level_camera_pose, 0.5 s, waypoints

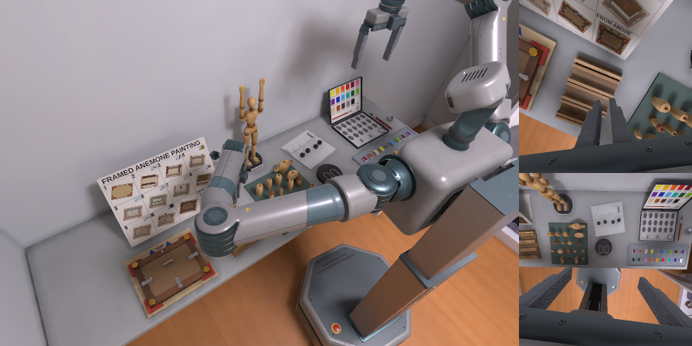R 402 532 965, 0 100 0, 89 0 46, 128. L -48 986 709, -1 100 0, 33 1 94, 16. Base. Camera 1132, 4 76 65, 100 -5 0
R601633491500600500589500546128 L488746427499600500533501594016 B500500500

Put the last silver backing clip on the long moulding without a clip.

L520746473500600500496500600016
